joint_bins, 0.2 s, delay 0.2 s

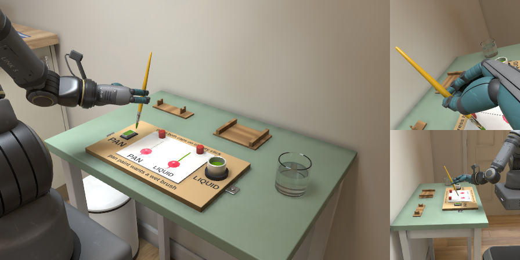R joints -86 28 -39 125 103 -58 43, 461 163 932, 94 10 -34, 11 -99 0, 4, tips 13 34 105, 17 50 106, 4 51 105. Torso joints 480. Base. Camera -77 -404 1248, 71 53 -47, 60 -80 1

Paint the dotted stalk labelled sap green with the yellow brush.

137 130 130 127 135 135 117 0 128 128 128 128 128 128 128 128 128 128 128 128 128
